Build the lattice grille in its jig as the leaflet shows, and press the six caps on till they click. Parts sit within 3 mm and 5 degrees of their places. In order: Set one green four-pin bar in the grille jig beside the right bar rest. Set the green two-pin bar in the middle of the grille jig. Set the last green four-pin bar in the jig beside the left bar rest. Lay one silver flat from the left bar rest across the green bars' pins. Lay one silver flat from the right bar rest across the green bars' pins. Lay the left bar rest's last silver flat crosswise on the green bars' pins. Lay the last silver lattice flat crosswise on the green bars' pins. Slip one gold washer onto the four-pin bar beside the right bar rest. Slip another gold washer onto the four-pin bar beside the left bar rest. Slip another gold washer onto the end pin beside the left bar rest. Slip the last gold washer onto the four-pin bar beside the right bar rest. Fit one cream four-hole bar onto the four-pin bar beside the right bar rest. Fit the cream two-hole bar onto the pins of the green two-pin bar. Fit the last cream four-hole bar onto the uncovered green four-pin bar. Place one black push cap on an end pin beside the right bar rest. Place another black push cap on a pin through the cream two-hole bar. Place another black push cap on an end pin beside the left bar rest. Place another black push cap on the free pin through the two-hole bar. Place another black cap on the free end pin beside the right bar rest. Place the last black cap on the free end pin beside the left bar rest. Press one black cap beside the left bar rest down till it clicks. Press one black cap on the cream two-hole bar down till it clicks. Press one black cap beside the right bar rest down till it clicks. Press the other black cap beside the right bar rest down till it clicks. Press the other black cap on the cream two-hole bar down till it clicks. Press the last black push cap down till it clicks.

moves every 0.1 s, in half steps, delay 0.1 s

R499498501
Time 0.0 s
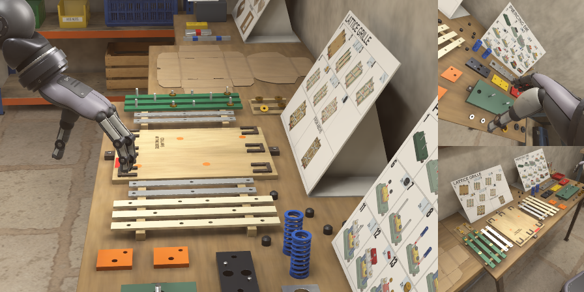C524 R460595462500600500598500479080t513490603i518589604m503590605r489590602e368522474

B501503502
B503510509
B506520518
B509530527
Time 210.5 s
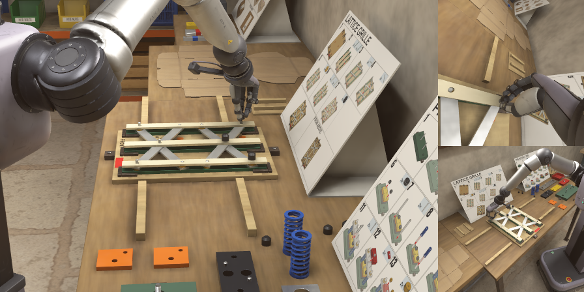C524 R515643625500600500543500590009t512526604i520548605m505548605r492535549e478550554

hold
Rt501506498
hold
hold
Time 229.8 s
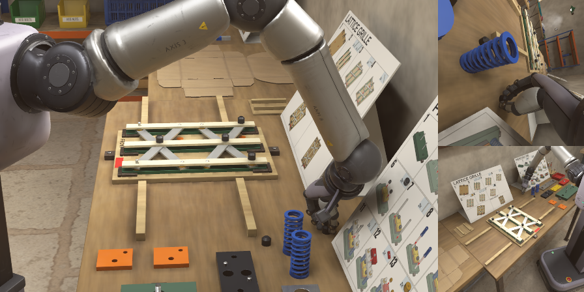C524 R548652517525595518444499583011t513526605i520550607m505550606r492534555e512549490

Rt500507499i499496498m500497499
Rt501511497i499496497m500495498r500500498
Rt501510498
Ri499495498r500500497
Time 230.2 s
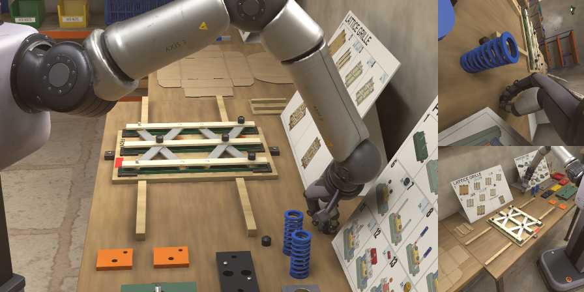C524 R548653517525595518444499583009t512527604i520549606m506549605r492534554e512549490

hold
Rr500500498
hold
Rt502508498r500500498
hold
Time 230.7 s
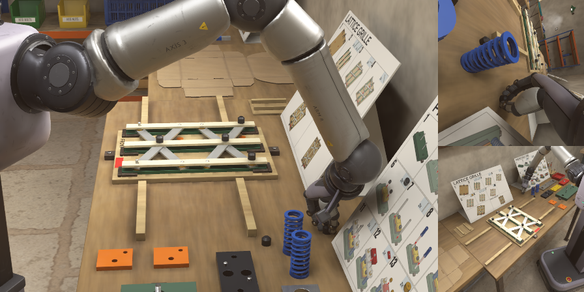C524 R548653517525595518444499583009t512527605i520549606m506549605r492534551e512549490

hold
R501492499r500501499
R499476499
R493448504500496500500
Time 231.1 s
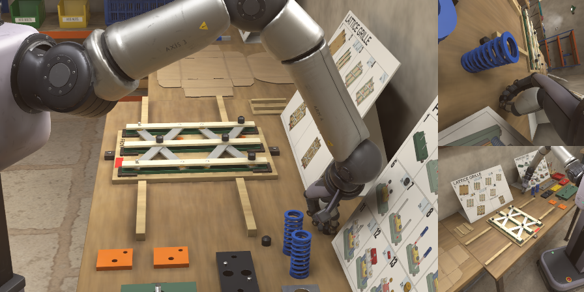C524 R548652517525595518444500583009t513527605i520549606m506549605r492534550e512549490

R478422512500490500500t501506498i499496499m500497499
R450414528500480500500
R427420544499470499500r500500501e450428534
R406442557500460500500t501507498e453438531
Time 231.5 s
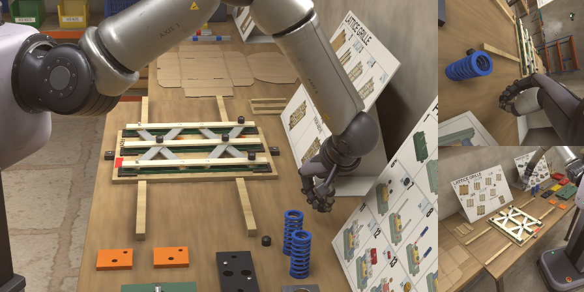C524 R544641519524595519438500579009t513527605i521549606m506549605r492535549e507541493

R395462562500454500500t501508498e459454520
R390482563499452501500t501509498i499495499m499496499r500500499e468468507
R389492565500452500500i499495498e477478504
R390496566500452500500t501507498e484482509
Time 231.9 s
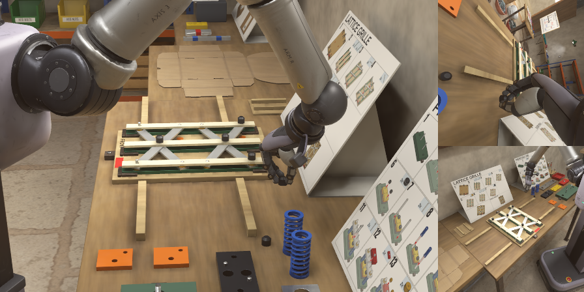C524 R527635530519595524420500561009t513528605i521549606m505549605r492535550e499532496

R389498567501452501500t501506499m500498499e486486518
R389498567500452500500i499496499r500500501
R387498566499452501500
R387498566499452501500t501507498e492496534
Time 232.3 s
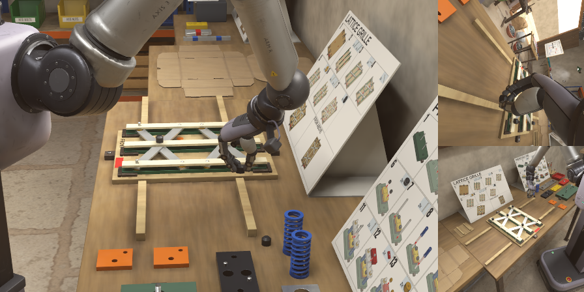C524 R509635541512595529407501537009t513527605i521549606m505548605r492535550e496529499

R387500566500452503500t501507498i499495499m500497499e504506523
R387500566501452501500t501508497i498494498e516516512
R390500566501452501500r500500499e525524516
R389498567501452501500t501508498m500497498e525528526
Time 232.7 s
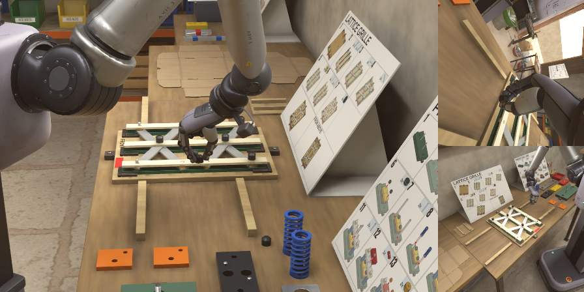C524 R490635552503595530400500509008t513528605i520549606m505548605r492535550e496529504

R389498567500454500500e522528545
R390498566501454499500t501508498r500501499e514528560
R396500564503456500500e502524574
R413514553501462501500e496528579
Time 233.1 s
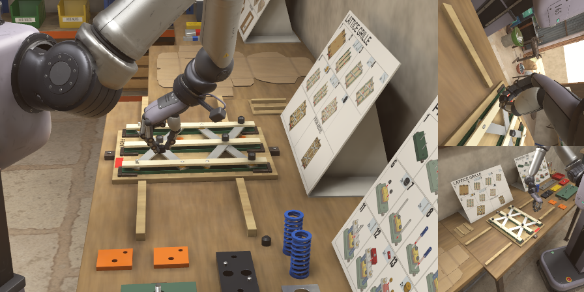C524 R472635563495595530402501482008t513527605i520549606m505548605r492535549e499533511

R433528542501472501500
R458536525501484501500
R478534512501492501500
R491522502
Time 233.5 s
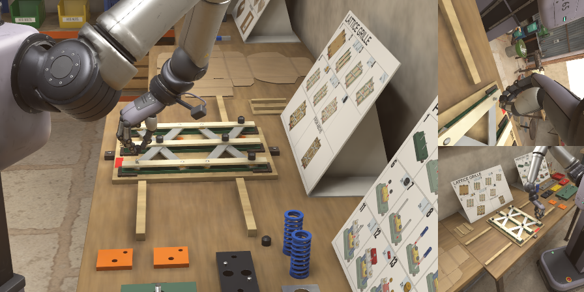C524 R461639570490595529405500467008t513527605i520549606m505548605r492536549e499538523

R497510500t501506499i499496499m500499500
Rr500499501
hold
Rt501507498m500498499
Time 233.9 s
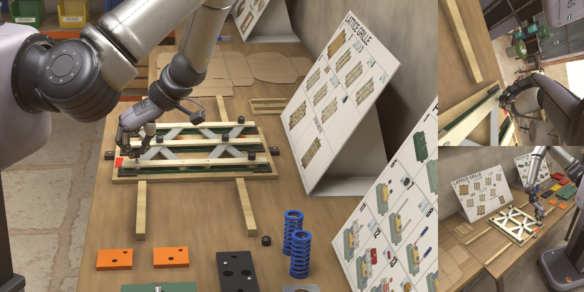C524 R461641570489595529406500467009t513527605i520549606m505549605r492535549e500540525

hold
hold
hold
hold
hold
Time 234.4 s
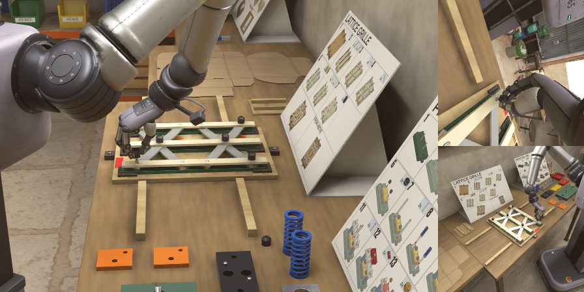C524 R461641570489595529406500467009t513528605i520550606m505549605r492535550e500540525

R499506501
R500510500
R500514500
R499514501
hold
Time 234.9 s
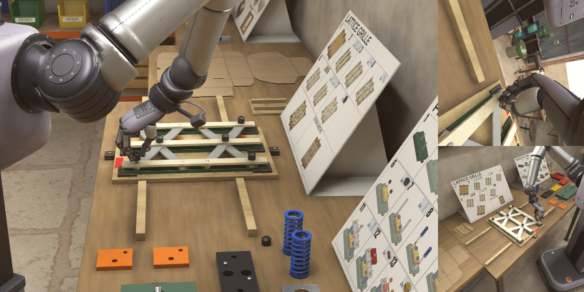C524 R461643570489595529406500467009t513528605i520550606m505549605r492535550e500541526

hold
hold
Rt500504499i499496499r500500501
Rt500501500i500499500m500499500
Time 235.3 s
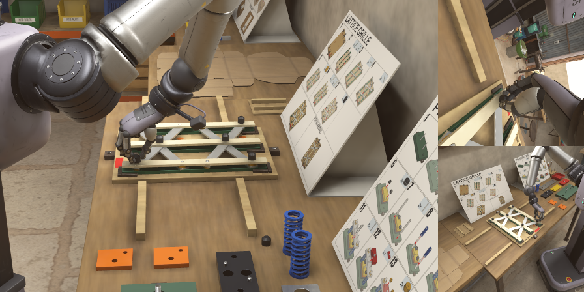C524 R461644570489595529406500467009t513527605i520549606m505548605r492535550e500542526

Rt500499500i500501500m500501500r500500499
Rt500498500i500502500m500503500r500500499
Rt500497500i500504500m500504500
Rt500496500i500505500m500505500
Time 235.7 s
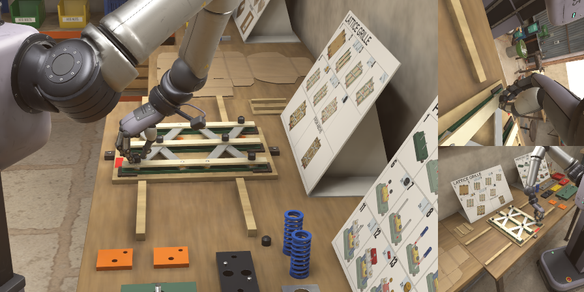C524 R461644570489595529406500467012t513525605i520551607m505550605r492535549e500542526

R499500499t500494499i499508499m500507500r500499503
Rt500497499i500506499r500499504
Ri500503499r500499505
hold
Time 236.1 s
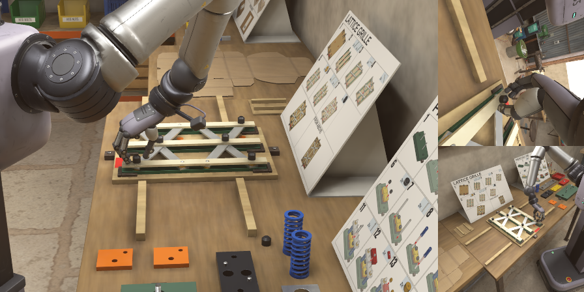C524 R461644570489595529406500467024t513521604i520558606m505557605r492534552e500542526

hold
Rr500500501
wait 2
R499486501
R499472499499500499500
R508456491497498497500
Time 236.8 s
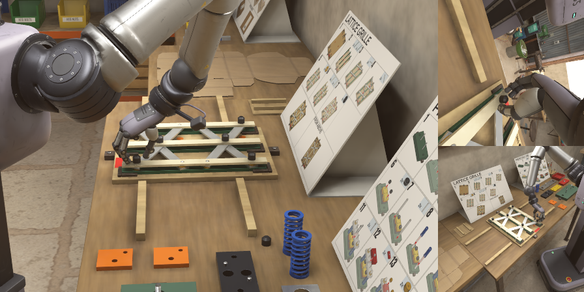C524 R461644570489595529406500467025t513521604i520558605m505558605r492533555e500542526

R521448476495496497500t500499500m500501500
R545454452489494497500e486458454
R568468429483492493500
R584484414479490492500
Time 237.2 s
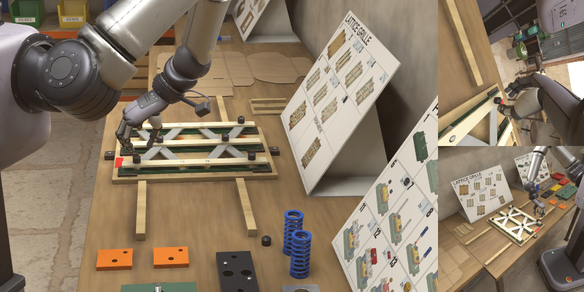C524 R464636567490596527406500465025t513520604i520558605m505558605r492533555e498536520

R592494407478488490500
R595498405477488489500e493482468
R595498402477488489500e491484475
R595498402477488489500e491486481
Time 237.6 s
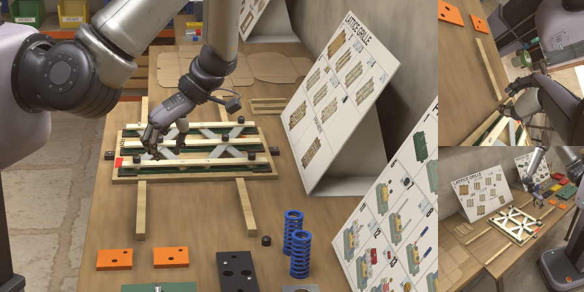C524 R479634552494599515409500459026t513520604i520558605m505559605r492533555e497532513

R595498402477488489500e495490486
R595500402477488489500e496494490
R595500402477486486500
R595498402477486486500
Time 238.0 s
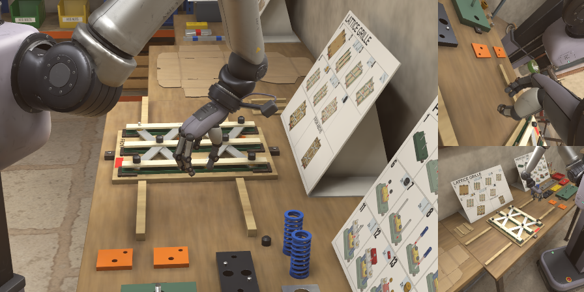C524 R495634535499600503411500454026t513520604i520558605m505559605r492533555e497530509

R596498403477486486500
R595504405478488487500
R589516410480488486500
R571538426484490488500
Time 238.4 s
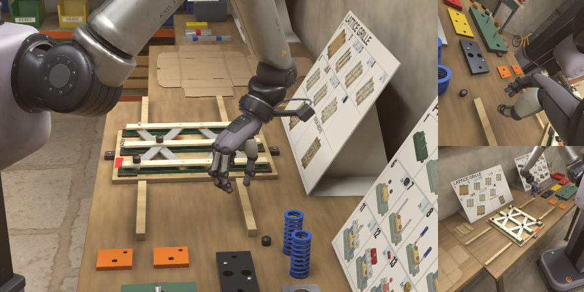C524 R511634518506599491415500447026t513520604i520558605m505559605r492533555e497531508

R550556448488492492500e541546504
R527558470493496495500e541546498
R512546487
R502526496
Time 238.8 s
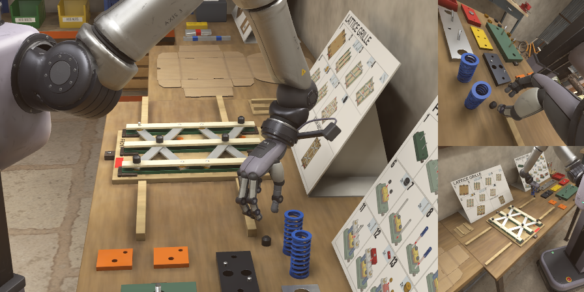C524 R521642508511598483417499444026t513520604i520558605m505559605r492533555e503537509

hold
hold
hold
hold
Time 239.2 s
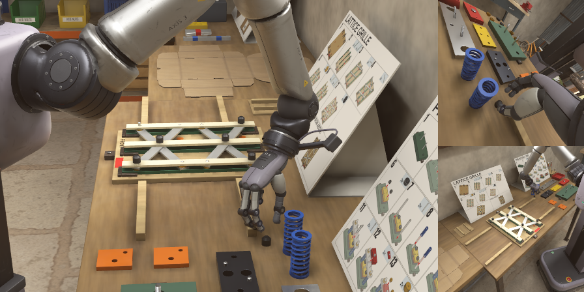C524 R521645508512598483418500443026t513520604i520558605m505559605r492533555e505539509

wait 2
R500500500504500502500
R500500500507500505500
R500502500512500508500
R500506500514500509500
R500520500e519522467
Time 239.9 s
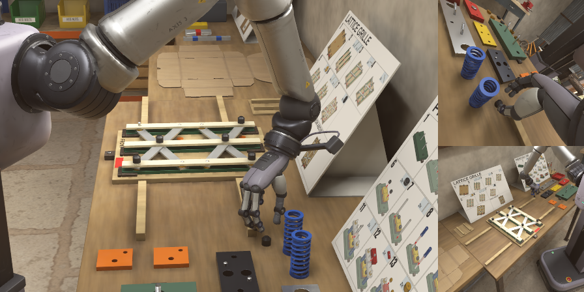C524 R521646508509599486418500443026t513520604i520558605m505559605r492533555e505540507

R499534499507500505500e527534470
R500538500e527536479
R500532500
R497520500
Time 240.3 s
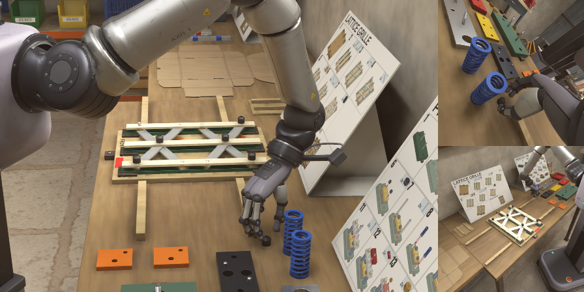C524 R521650508506599491417500444026t513520604i520558605m505559605r492533555e509544502

hold
hold
R499500501t500503500i500496500m500496500
Rt500504500i500495500
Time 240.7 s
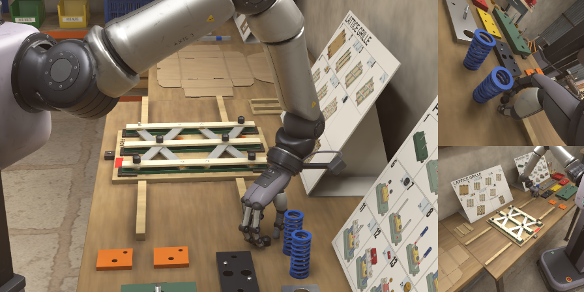C524 R521653508506599492417500444026t513520604i520558605m505559605r492533555e510546502

Ri500495500m500495500
Rt500503500i500495500m500495500
Rt500503500i500495500m500495500
Rt500503500i500495500m500495500
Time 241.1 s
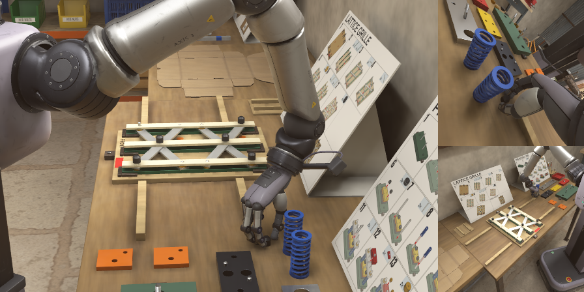C524 R521653508506599492417500443017t513524604i520553605m505553605r492533555e510546502

Rt500503500i500494500m500495500
Rt500499500i500494500m500495500
Rt500502499i499498499m500499499
Rt501507498i499498498m500499498r500501498
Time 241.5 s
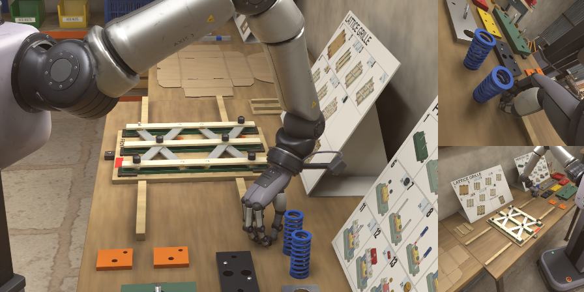C524 R521653508506599492417500444011t513524605i521547606m505548606r492533555e510546502

Rm500500499r500500497
Rt501508498m500498499
Rt500507499i499497500r500500498
Rt500506499i499496499m500497499r500500498
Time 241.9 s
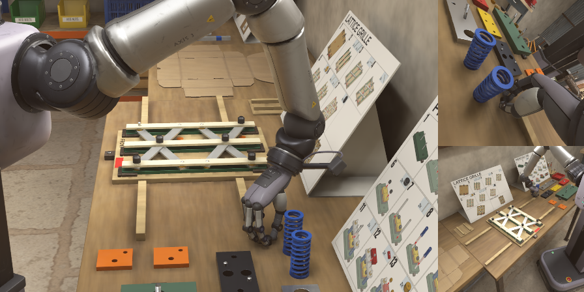C524 R521653508506599492418500443010t513526604i520548605m505549605r492534553e510546502

Rr500500498
hold
hold
R497484500r500501499
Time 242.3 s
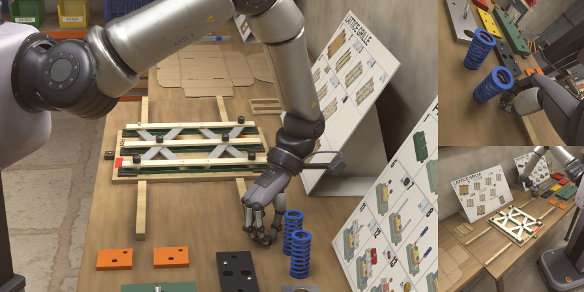C524 R521653508506599492417500443009t513526604i520548605m505549605r492534550e510546502

R497468503
R492440512500502500500
R481418527500504500500
R464414556499508499500
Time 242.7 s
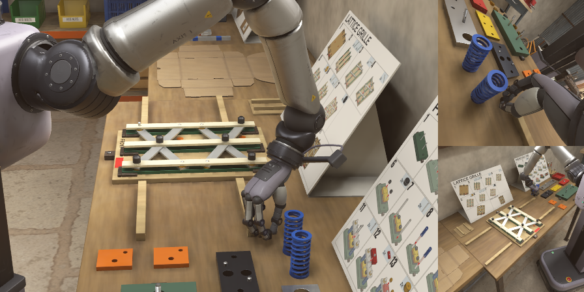C524 R521649508506599492417500444009t513526604i520548605m505549605r492535550e508543501

R449424584500510500500
R437448607499514501500
R431468621499516501500
R426484625499518501500
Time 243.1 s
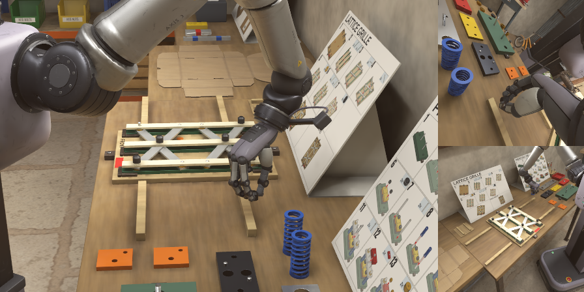C524 R514636520506599491415501448009t513526604i520548605m505549605r492535550e502535503

R423494627500518500500
R423498627501518501500
R425500629503518500500
R425500629501518501500e478518581
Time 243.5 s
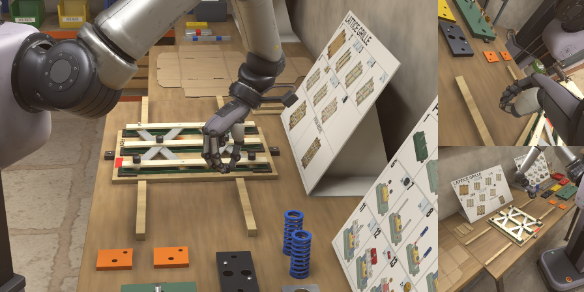C524 R503634541505599490410500457009t513526604i520548605m505549605r492535550e501536514

R425500629501518501500
R423502627501518501500
R423502627503518500500
R423502627503518500500
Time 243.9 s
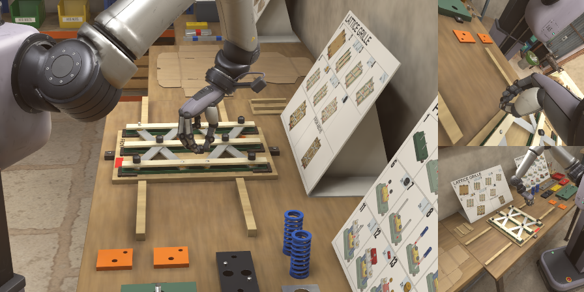C524 R491634562504599489406500466009t513526604i520548605m505549605r492535550e497539528

R425500629503518500500
R423500630501518499500
R423500630500518500500
R422500629501518501500
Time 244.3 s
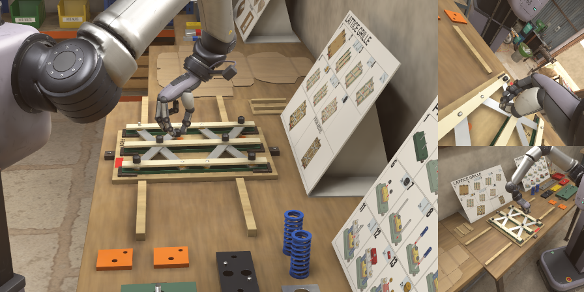C524 R479634583503599489403500475009t513526604i520548605m505549605r492535550e491544541

R423500627503518500500e442554576
R423500627503518500500
R426504625503516500500t502507498i500497499r500501499
R436518605503514500500
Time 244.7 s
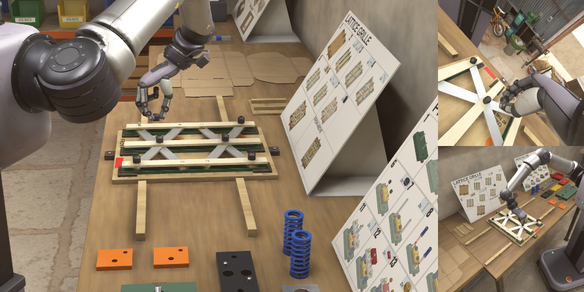C524 R466634604502599489401500485009t513526604i520548605m505549605r492535550e482553553

R452532581503512500500
R470540548
R484538525
R495526510
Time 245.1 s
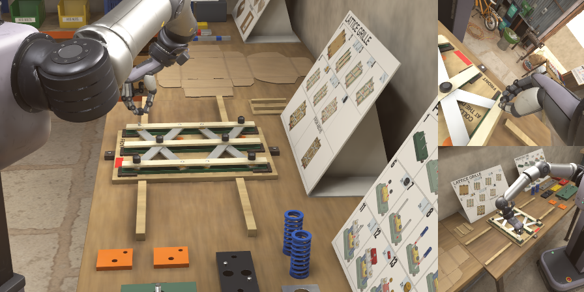C524 R457639620501599489400500492009t514526604i521548605m506549605r492536549e473568563

hold
hold
hold
R499498499
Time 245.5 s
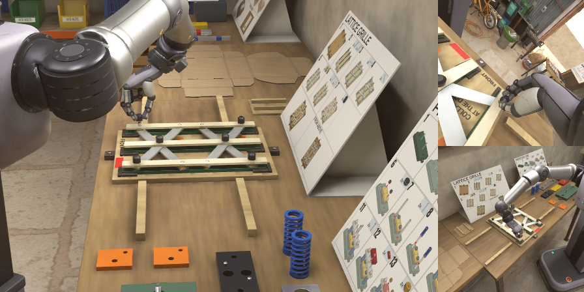C524 R457642621501599490400500492009t514526604i521548605m506549605r492536549e473569563

hold
hold
Rt500506498
R499498496
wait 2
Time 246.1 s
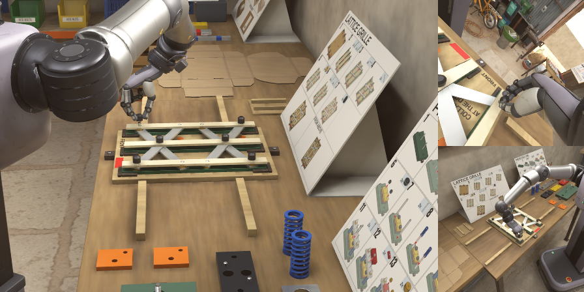C524 R457642620501599490400500492009t513526604i521548605m506549605r492536549e473569563

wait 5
R497504500
R497510500
R497514500
R499514499
